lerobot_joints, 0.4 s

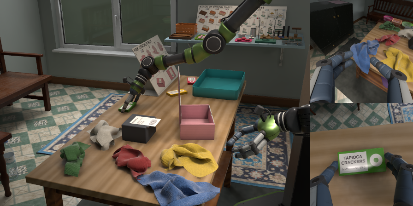R joints 39 32 40 48 -55 62, 610 -558 797, 32 -32 -89, -68 -73 2, 111, tips 0 -63 146, 12 62 147, -12 68 144. L joints 24 -7 108 65 -88 33, 537 265 949, 84 -22 -50, -26 -97 0, 40, tips 0 29 146, 12 -28 146, -12 -28 147. Torso joints 668. Base. Camera 1105 1035 1466, -35 -86 -37, -92 38 -2
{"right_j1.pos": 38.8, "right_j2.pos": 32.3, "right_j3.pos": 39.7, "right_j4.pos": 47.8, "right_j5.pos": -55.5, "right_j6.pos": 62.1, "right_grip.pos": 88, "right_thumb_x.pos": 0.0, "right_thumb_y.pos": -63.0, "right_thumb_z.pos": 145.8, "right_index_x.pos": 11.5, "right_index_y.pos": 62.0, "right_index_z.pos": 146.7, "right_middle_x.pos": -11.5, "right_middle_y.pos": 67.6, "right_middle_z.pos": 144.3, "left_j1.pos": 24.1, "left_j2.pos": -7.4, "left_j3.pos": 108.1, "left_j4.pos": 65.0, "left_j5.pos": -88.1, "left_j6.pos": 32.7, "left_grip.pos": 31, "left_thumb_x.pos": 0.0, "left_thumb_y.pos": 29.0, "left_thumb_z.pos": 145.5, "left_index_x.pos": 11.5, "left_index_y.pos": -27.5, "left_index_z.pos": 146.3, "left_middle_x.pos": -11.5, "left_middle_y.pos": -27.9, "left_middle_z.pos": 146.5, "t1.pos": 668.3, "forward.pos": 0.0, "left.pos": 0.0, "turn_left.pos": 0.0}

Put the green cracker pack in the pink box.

{"right_j1.pos": 39.1, "right_j2.pos": 32.3, "right_j3.pos": 39.8, "right_j4.pos": 49.0, "right_j5.pos": -55.5, "right_j6.pos": 61.6, "right_grip.pos": 72, "right_thumb_x.pos": 0.0, "right_thumb_y.pos": -51.9, "right_thumb_z.pos": 147.3, "right_index_x.pos": 11.5, "right_index_y.pos": 51.5, "right_index_z.pos": 147.8, "right_middle_x.pos": -11.5, "right_middle_y.pos": 51.6, "right_middle_z.pos": 148.2, "left_j1.pos": 24.0, "left_j2.pos": -7.4, "left_j3.pos": 108.1, "left_j4.pos": 64.9, "left_j5.pos": -88.1, "left_j6.pos": 32.8, "left_grip.pos": 32, "left_thumb_x.pos": 0.0, "left_thumb_y.pos": 28.3, "left_thumb_z.pos": 145.5, "left_index_x.pos": 11.5, "left_index_y.pos": -27.6, "left_index_z.pos": 145.9, "left_middle_x.pos": -11.5, "left_middle_y.pos": -27.4, "left_middle_z.pos": 146.1, "t1.pos": 668.0, "forward.pos": -0.1, "left.pos": 0.1, "turn_left.pos": 0.0}
